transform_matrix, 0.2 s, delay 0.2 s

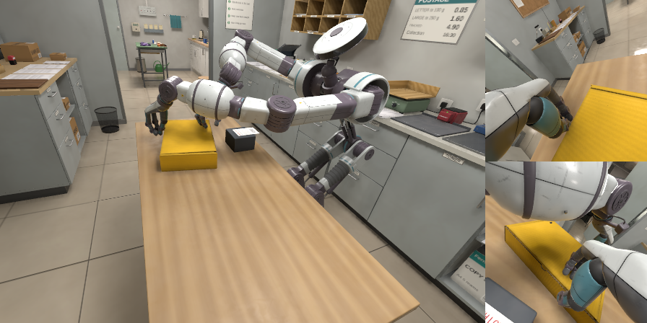R 775 -59 101, 0 6 -100, 99 13 0, 38, tips 21 29 153, 30 88 154, 6 87 154. L 1013 -115 61, 0 0 -100, -70 71 1, 0, tips 20 -52 152, 30 -65 155, 6 -65 154. Base. Camera 1072 952 525, -37 -77 -52, -92 39 7
right matrix: -0.133 0.991 -0.005 0.775 0.989 0.133 0.056 -0.059 0.056 0.003 -0.998 0.101; gripper: 0.038; thumb: 0.021 0.029 0.153; index: 0.030 0.088 0.154; middle: 0.006 0.087 0.154
left matrix: -0.714 -0.700 -0.003 1.013 -0.700 0.714 0.005 -0.115 -0.001 0.005 -1.000 0.061; gripper: 0.000; thumb: 0.020 -0.052 0.152; index: 0.030 -0.065 0.155; middle: 0.006 -0.065 0.154
base: 0.000 0.000 0.000

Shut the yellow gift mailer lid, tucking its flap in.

right matrix: -0.129 0.987 -0.091 0.775 0.991 0.132 0.022 -0.058 0.034 -0.087 -0.996 0.098; gripper: 0.039; thumb: 0.022 0.029 0.153; middle: 0.005 0.087 0.154
left matrix: -0.714 -0.701 -0.001 1.013 -0.701 0.714 0.004 -0.115 -0.002 0.004 -1.000 0.060; thumb: 0.021 -0.052 0.152; index: 0.030 -0.062 0.154
